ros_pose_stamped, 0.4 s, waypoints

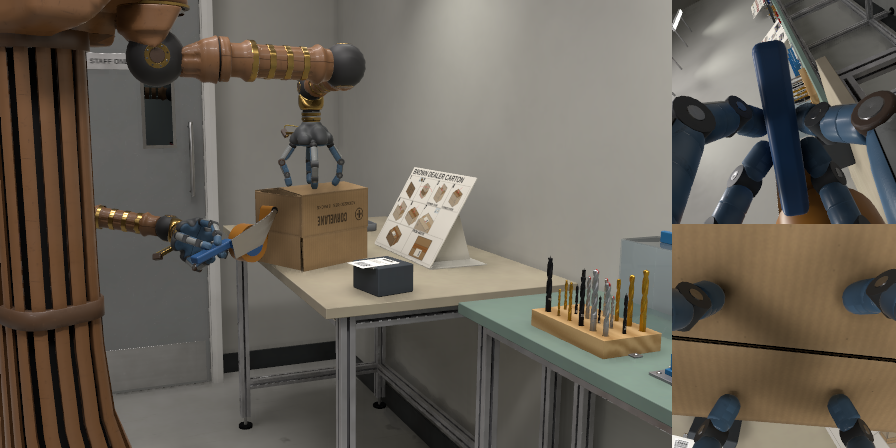R 723 -75 249, 1 0 -100, 78 -63 1, 120, tips 0 -70 178, 70 0 179, 0 70 179, -70 0 179. L 347 -73 88, -15 -99 -8, -36 13 -92, 25, tips 0 23 177, 22 -5 176, 0 -22 177, -22 5 177. Base. Camera -804 -1642 467, 71 68 -16, 69 -72 0
right_pose: {position: {x: 0.7233, y: -0.0749, z: 0.2491}, orientation: {x: 0.902, y: 0.431, z: 0.003, w: 0.002}}
right_gripper: {position: 0.1202}
right_thumb: {thumb_x: 0.0000, thumb_y: -0.0702, thumb_z: 0.1785}
right_index: {index_x: 0.0698, index_y: -0.0003, index_z: 0.1786}
right_middle: {middle_x: -0.0001, middle_y: 0.0696, middle_z: 0.1791}
right_ring: {ring_x: -0.0697, ring_y: 0.0002, ring_z: 0.1788}
left_pose: {position: {x: 0.3475, y: -0.0734, z: 0.0875}, orientation: {x: 0.086, y: -0.731, z: 0.653, w: 0.179}}
left_gripper: {position: 0.0249}
left_thumb: {thumb_x: 0.0000, thumb_y: 0.0225, thumb_z: 0.1775}
left_index: {index_x: 0.0223, index_y: -0.0048, index_z: 0.1764}
left_middle: {middle_x: -0.0004, middle_y: -0.0220, middle_z: 0.1769}
left_ring: {ring_x: -0.0222, ring_y: 0.0055, ring_z: 0.1770}
base: {forward: 0.0000, left: 0.0000, turn_left: 0.000}

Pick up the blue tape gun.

right_pose: {position: {x: 0.7229, y: -0.0738, z: 0.2414}, orientation: {x: 0.910, y: 0.416, z: 0.002, w: 0.001}}
right_gripper: {position: 0.1173}
right_thumb: {thumb_x: 0.0000, thumb_y: -0.0693, thumb_z: 0.1795}
right_index: {index_x: 0.0694, index_y: -0.0003, index_z: 0.1786}
right_middle: {middle_x: 0.0009, middle_y: 0.0676, middle_z: 0.1781}
right_ring: {ring_x: -0.0700, ring_y: 0.0002, ring_z: 0.1788}
left_pose: {position: {x: 0.3546, y: -0.0737, z: 0.0868}, orientation: {x: 0.082, y: -0.733, z: 0.652, w: 0.177}}
left_gripper: {position: 0.0102}
left_thumb: {thumb_x: 0.0010, thumb_y: 0.0054, thumb_z: 0.1682}
left_index: {index_x: 0.0002, index_y: 0.0140, index_z: 0.1631}
left_middle: {middle_x: -0.0056, middle_y: 0.0020, middle_z: 0.1620}
left_ring: {ring_x: 0.0025, ring_y: -0.0141, ring_z: 0.1605}
base: {forward: -0.0002, left: 0.0000, turn_left: 0.000}
